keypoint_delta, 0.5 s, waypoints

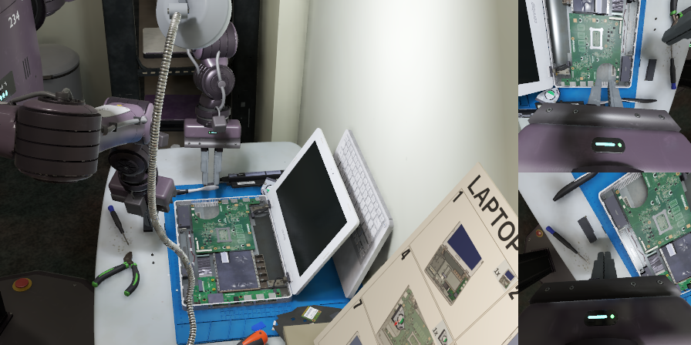R -176 850 998, 7 96 27, 96 1 -28, 1. L -67 829 1108, -2 97 -25, -99 -4 -9, 12. Base. Camera 916, 2 59 81, 100 -4 0

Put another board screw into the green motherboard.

R487491453524429609533429608 L467492533480429389480431379 B500500500
